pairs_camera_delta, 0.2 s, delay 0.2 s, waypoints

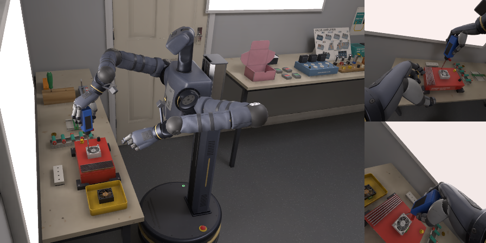R -415 0 1469, -12 87 49, -78 22 -58, 35, tips 17 17 124, 19 67 126, 3 67 126, -12 52 119, -28 60 109. L -203 76 1429, -43 26 86, 84 -22 49, 50, tips 15 -2 124, 15 -91 125, 6 -43 74, -10 -40 66, -21 -39 60. Camera 1041, 7 -86 -51

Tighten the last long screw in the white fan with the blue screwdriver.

R: position x=+6 y=-10 z=+10 rotation rx=+0.5 ry=-2.8 rz=-1.9 grip=-16 thumb thumb_x=+2 thumb_y=+41 thumb_z=-14 index index_x=+0 index_y=-26 index_z=-10 middle middle_x=+2 middle_y=-16 middle_z=-6 ring ring_x=+0 ring_y=+4 ring_z=+2 | L: position x=-1 y=+1 z=+0 rotation rx=+0.0 ry=+0.0 rz=-0.1 grip=-1 thumb thumb_x=+0 thumb_y=+0 thumb_z=+0 index index_x=+0 index_y=+0 index_z=+1 middle middle_x=+0 middle_y=+0 middle_z=+0 little little_x=+0 little_y=+0 little_z=+0
